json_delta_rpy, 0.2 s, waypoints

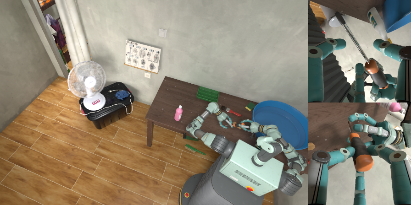R 455 118 295, 15 78 -61, 16 59 79, 25, tips 0 -18 145, 19 12 146, -18 11 146. L 461 193 208, 2 -84 -54, 100 -1 6, 57, tips 0 37 146, 31 -18 147, -32 -19 147. Base. Camera -671 314 1614, 53 32 -79, 57 -82 4

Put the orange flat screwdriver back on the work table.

{"right": {"position": {"x": 0.1, "y": -0.4, "z": 0.7}, "rotation": {"roll": 0.1, "pitch": -0.1, "yaw": 0.0}, "grip": 0.08, "thumb": {"thumb_x": 2.0, "thumb_y": 18.1, "thumb_z": -9.0}, "index": {"index_x": -43.9, "index_y": -17.2, "index_z": -36.0}, "middle": {"middle_x": 43.0, "middle_y": -15.9, "middle_z": -33.0}}, "left": {"position": {"x": -1.6, "y": 0.3, "z": 0.4}, "grip": 0.41, "thumb": {"thumb_x": 0.0, "thumb_y": 0.2, "thumb_z": 0.8}, "index": {"index_x": -0.1, "index_y": -0.1, "index_z": -0.4}, "middle": {"middle_x": -0.8, "middle_y": 0.4, "middle_z": -0.3}}, "base": {"forward": 0.6, "left": -0.4, "turn_left": -0.1}}
